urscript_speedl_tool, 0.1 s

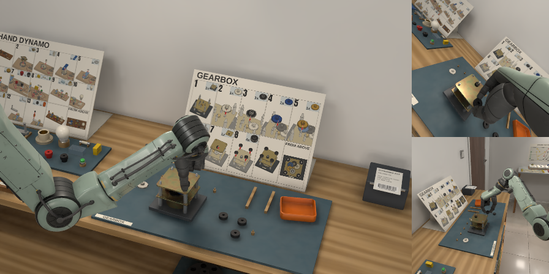R -14 944 1291, 0 100 2, 7 -2 100, 9, tips 19 36 148, 22 75 150, 9 54 76, -13 52 68. Camera 1944, 2 53 85, 100 -4 0

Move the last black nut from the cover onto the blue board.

speedl(in_tool([-0.064, -0.026, 0.029, -0.01, 0.04, 0.37]), a=5)
rq_move(255)
set_thumb([0.000, 0.000, 0.000])
set_index([0.000, 0.000, 0.000])
set_middle([0.000, 0.000, 0.000])
set_ring([0.000, 0.000, 0.000])
